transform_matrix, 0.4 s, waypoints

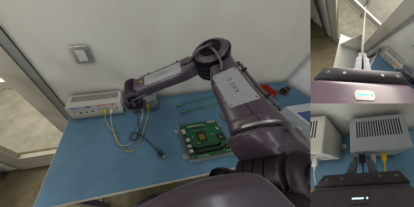R 616 -133 61, 57 -15 -81, -25 -97 0, 29. L 438 571 378, 77 -3 -63, 25 -91 34, 3. Base. Head -25 46. Camera 129 -31 598, 63 -29 -72, -42 -91 0
right matrix: 0.782 -0.255 0.569 0.616 -0.207 -0.967 -0.149 -0.133 0.588 -0.001 -0.809 0.061; gripper: 0.029
left matrix: 0.583 0.247 0.774 0.438 0.420 -0.907 -0.027 0.571 0.696 0.341 -0.632 0.378; gripper: 0.003
base: 0.000 0.000 0.000
head: -0.435 0.802

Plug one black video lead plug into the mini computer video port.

right matrix: 0.783 -0.255 0.567 0.612 -0.207 -0.967 -0.149 -0.132 0.586 -0.001 -0.810 0.066; gripper: 0.034
left matrix: 0.580 0.246 0.776 0.438 0.422 -0.906 -0.029 0.570 0.697 0.344 -0.630 0.379; gripper: 0.000
